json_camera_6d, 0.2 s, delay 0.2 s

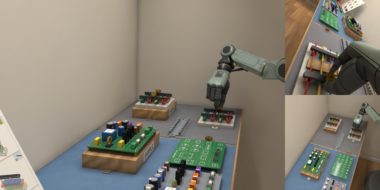R 351 48 1744, -5 98 18, -58 12 -80, 13, tips 19 34 149, 20 78 150, 8 53 89, -13 48 80. Base. Camera 1320, 2 -98 -21
{"arm": {"position": [0.351, 0.048, 1.744], "rotation": [0.812, 0.141, -0.567, -0.582, 0.117, -0.804], "gripper": 0.013, "thumb": [0.019, 0.034, 0.149], "index": [0.020, 0.078, 0.150], "middle": [0.008, 0.053, 0.089], "ring": [-0.013, 0.048, 0.080]}, "base": [0.000, 0.000, 0.000]}

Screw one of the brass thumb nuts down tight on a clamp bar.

{"arm": {"position": [0.350, 0.048, 1.744], "rotation": [0.812, 0.141, -0.567, -0.582, 0.117, -0.804], "gripper": 0.000, "thumb": [0.021, 0.053, 0.143], "index": [0.023, 0.058, 0.144], "middle": [0.008, 0.053, 0.086], "ring": [-0.013, 0.048, 0.076]}, "base": [0.000, 0.000, 0.000]}
